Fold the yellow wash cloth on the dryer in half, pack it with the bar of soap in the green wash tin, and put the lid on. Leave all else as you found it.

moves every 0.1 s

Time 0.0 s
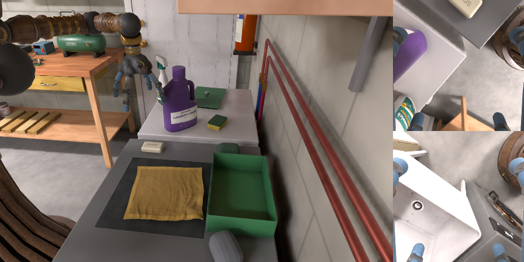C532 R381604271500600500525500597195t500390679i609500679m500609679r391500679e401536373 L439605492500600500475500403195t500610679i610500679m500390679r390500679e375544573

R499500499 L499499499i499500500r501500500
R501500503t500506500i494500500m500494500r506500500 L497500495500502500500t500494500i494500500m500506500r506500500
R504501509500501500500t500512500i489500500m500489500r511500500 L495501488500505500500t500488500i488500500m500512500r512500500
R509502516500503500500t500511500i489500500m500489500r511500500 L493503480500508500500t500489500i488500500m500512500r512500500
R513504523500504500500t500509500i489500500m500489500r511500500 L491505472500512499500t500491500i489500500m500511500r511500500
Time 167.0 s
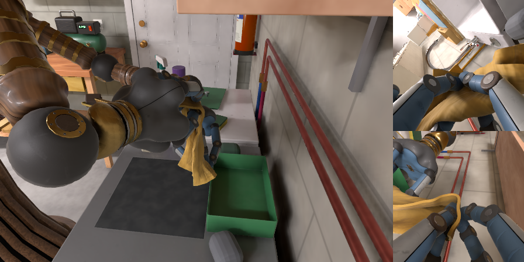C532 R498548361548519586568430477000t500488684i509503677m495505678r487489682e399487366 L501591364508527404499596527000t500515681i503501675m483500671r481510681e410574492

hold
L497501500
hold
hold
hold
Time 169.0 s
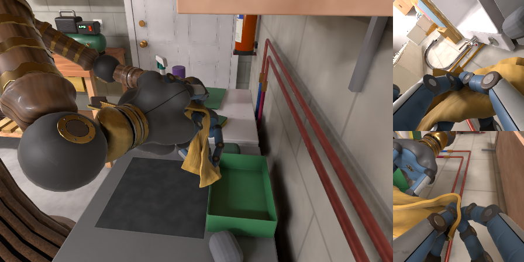C532 R499549361548518586568430477000t500488684i509503677m495505678r487489682e399487366 L502592364508527404500596527000t500515681i503501675m483500671r481510681e410574492

hold
hold
hold
hold
hold
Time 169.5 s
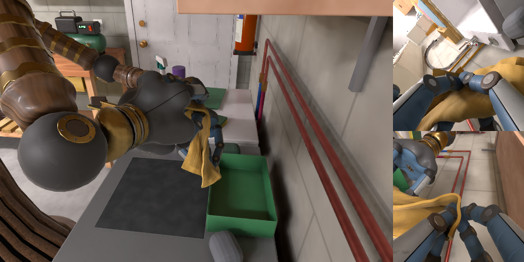C532 R499549361548518586568430477000t500488684i509503677m495505678r487489682e399487366 L502592364508527404500596527000t500515681i503501675m483500671r481510681e410574492

hold
hold
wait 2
L498499500500500500500
hold
hold
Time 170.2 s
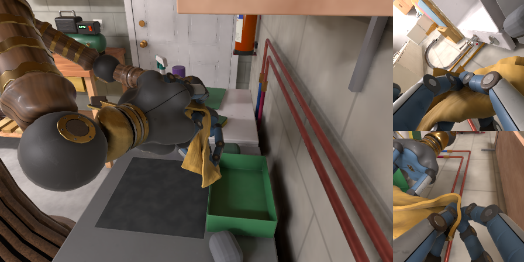C532 R499549361548518586568430477000t500488684i509503677m495506678r487489682e399487366 L502591364509526404500596526000t500515681i503501675m483500671r481510681e410574493

hold
L498499500500500500500
hold
hold
hold
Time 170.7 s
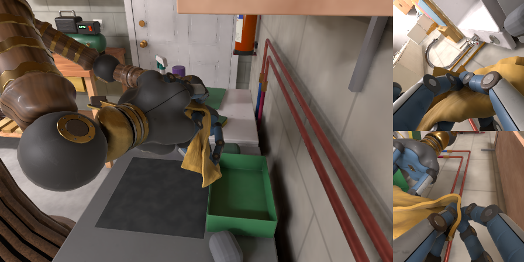C532 R499549361548518586568430477000t500488684i509503677m495506678r487490682e399487366 L502590364509526404500597526000t500515681i503501675m483500671r481510681e410574493

L498499500500500500500
hold
hold
Ri467497474
L498500499
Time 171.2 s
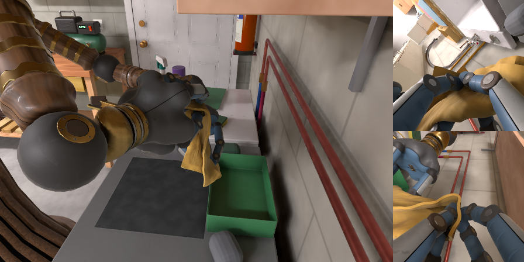C532 R499549361548518586568430477000t500488684i509503677m495506678r487490682e399487366 L502590364509526404500597526000t500515681i503501675m483500671r481510681e410574493

hold
Lt500472481i476499480m515523483r543492470
Lt500492492i495499492m515506494r524492483
Lt500510498i521499503m514480505r497492495
Lt500519499i526499504m514469508r484492499
Lt500520500i531500504m512467508r484492499
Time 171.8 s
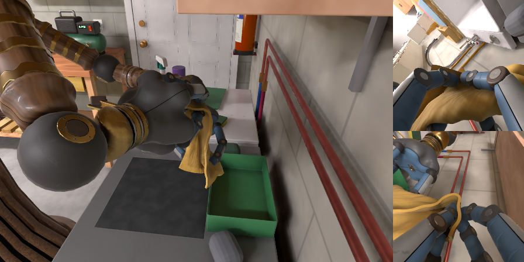C532 R499549361548518586568430477000t500488684i509503677m495506678r487490682e399487366 L502590364509526404500597526018t500523679i518500676m493486674r478504677e410574493

Lt500516500i521500503m510471505r485495501
Lt500505500i509500502m504489502r495497501
Li501500501m502498501r499499501
Lt500496499i495500498m499506498r504500499
Lt500490496i487500494m499514494r513501494
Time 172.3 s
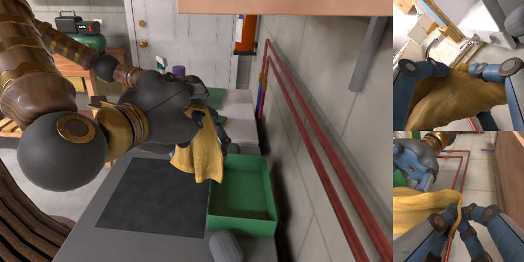C532 R499549361548518586568430477000t500488684i509503677m495506678r487490682e399487366 L502590364509526404500597526052t500535679i535500679m501464679r465500679e410574493

Lt500487495i482500492m499518492r518500492
Lt500492497i489500496m500512496r512500495
Lt500498500i497500500m500503500r502500500
Lt500502502i504500503m500497503r496500503
R497499498 L497500504501501499500t500503502i505500503m500495503r494500503
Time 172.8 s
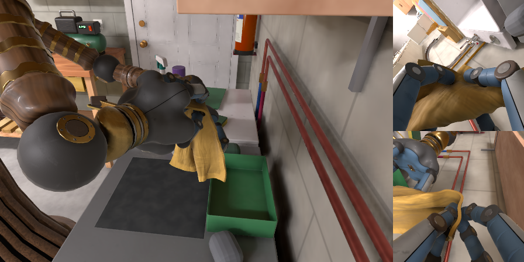C532 R499549361548518586568430477000t500488684i509503677m495506678r487490682e399487366 L502590364509526404500597526028t500526676i522500674m500478674r478500674e410574493

R494500496499499499500 L495504512502502498500t500502502i505500503m500495503r495500503
R490501494498498497500 L493503520502502497500t500502501i504500502m500496502r496500502
R488501493497497496500 L491498528501503495500t500502501i504500502m500497502r497500502
R486501493496496495500 L490493532501504493500m500498501e493502520
R485502493496495495500 L489491533502504493500t500501501m500498501r498500501e494500522
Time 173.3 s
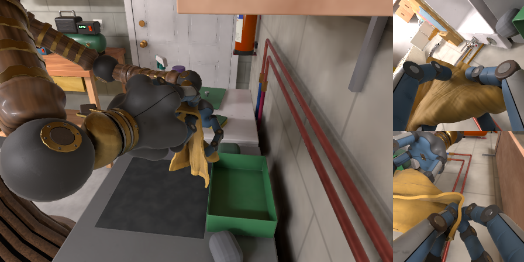C532 R495550358545519587565426483000t500488684i509503677m495506678r487490682e399487365 L499590376507528404509595529037t500529678i529500678m500472678r472500677e406577501

R483503493496494494500 L487493531502504493500r498500501e493501520
R481504494494493493500 L485497525502504493500i501500501m500498501e491503516
R479504496493492492500 L483500519502504494500e491505513
R478503499493491492500 L482501515501504494500e492505510
R478503499493491492500 L482502513501504494500
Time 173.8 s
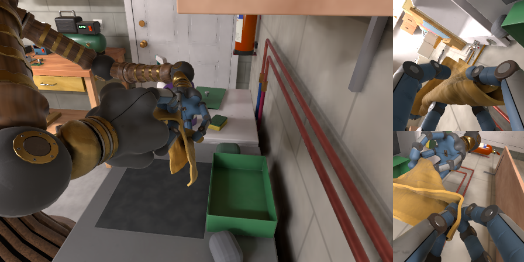C532 R485552356536524590555416500000t500488684i509504677m495506678r487490682e399489366 L491590389504531405522592531040t500529678i530500679m500470678r471500678e399580512

R479503500492491491500e500500498 L482502512502504494500
R479503500493492491500t500540475e499495496 L482502512502503494500
R479502500493492491500e500497497 L482502512501503494500
R478503499493491491500e499496497 L481503512501504495500
R478503499493491491500e499495496 L481502512501504495500t500503500i502500500m500498500r497500500
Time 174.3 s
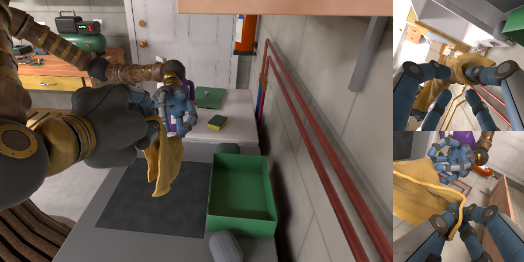C532 R473555356527530591538409519000t500489684i508504677m495506678r487490682e399486367 L481591396502533406534588532040t500529678i530500679m500470678r471500678e392584519

R479503499494492491500e499494496 L482502512501503494500t500505500i505500500m500495500r495500500
R480504500494492491500e499495498 L483502511501503494500
R481503500493491491500e499496499 L484502510501503495500i503500500
R484502499493491492500e499498500 L485502508502503495500
R487501499493492493500e500500501 L487502506502503496500
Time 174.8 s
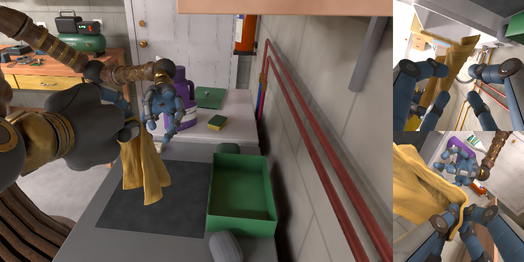C532 R463557356519537591518408534000t500489684i508505677m495506678r487490682e397481368 L472593403501535406545583532049t500534678i535500679m500465678r466500678e384588524

R490500499493492494500e501502502 L489501504501503497500
R492500499493491495500e500500501 L491501503501502497500
R492500500493492495500e499494497 L492501502501502496500
R492499500493492494500e498492498 L491501501501502497500
R493498499493492494500e499497501 L491501502501502497500
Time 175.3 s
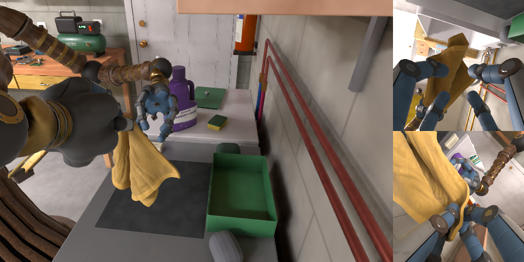C532 R459558356510547588501412547000t500489684i508505676m495506678r487490682e396477370 L468594404500537407552580531050t500534678i535500679m500465679r466500678e381589525

R493499499493492494500 L491501502501502497500
R493500500494493493500 L492501502501502497500
R493500500494493493500 L492500502501502497500
R493499499494493494500 L491500501501502497500
R492499500494493494500 L491501501501501497500
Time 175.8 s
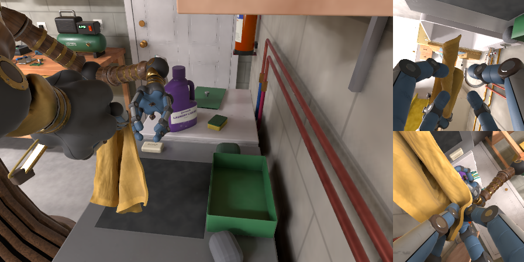C532 R456558356505556583484419556000t500489684i508505676m495506678r487490682e395476375 L464595406499538408557576531050t500534678i535500679m500465679r466500678e379591526

R492500499494493493500 L492501502501501497500
R492500500495493492500 L492501502501502497500
R492499500495493492500 L491501501501502497500
R492499499495494493500 L491501501501502497500
R493500499496494493500 L491500502500502497500
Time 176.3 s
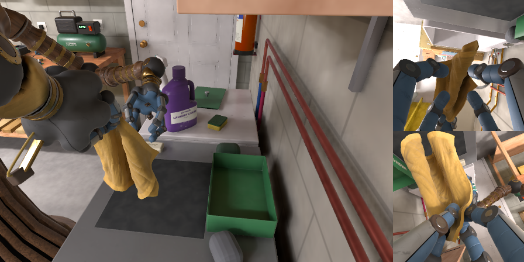C532 R452558356503564577465428561000t500489684i508505676m494506678r487490682e394474380 L460596407499540408562572530050t500534678i535500679m500465679r466500678e375592527

R492500499496494492500 L491500502500502497500
R492500499496494492500 L492501502501501497500
R492500500496494492500 L492501502501501497500e498500503
R492500500497495492500 L491501502500502497500e498500503
R492500500497495492500 L491501501500502497500
